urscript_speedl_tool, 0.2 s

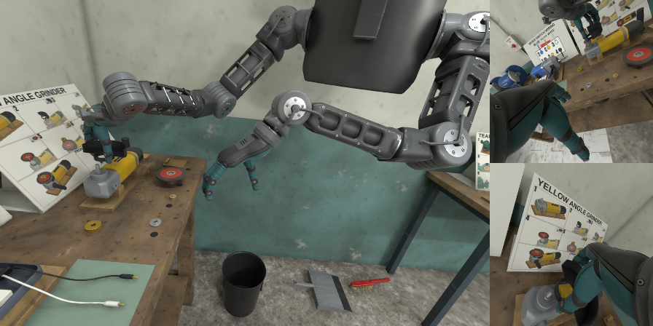R -373 275 578, -16 98 10, -79 -19 58, 76, tips 15 0 125, 21 91 125, 3 92 126, -13 89 122. L -1 285 458, 0 100 0, 96 0 29, 96, tips 15 12 123, 21 -106 124, 4 -106 125, -13 -107 122. Base. Camera 427, 4 43 90, 99 -10 0

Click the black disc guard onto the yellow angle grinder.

speedl(in_tool([0.070, -0.020, 0.065, -0.03, -0.03, -0.07]), a=5) # right
rq_move(92) # right
set_thumb([0.000, 0.000, 0.000]) # right
set_index([0.000, 0.000, 0.000]) # right
set_middle([0.000, 0.000, 0.000]) # right
set_ring([0.000, 0.000, 0.000]) # right
speedl(in_tool([0.000, 0.000, 0.000, 0.00, 0.00, 0.00]), a=5) # left
rq_move(0) # left
set_thumb([0.000, 0.000, 0.000]) # left
set_index([0.000, 0.000, 0.000]) # left
set_middle([0.000, 0.000, 0.000]) # left
set_ring([0.000, 0.000, 0.000]) # left
set_base([0.000, 0.000, 0.00])
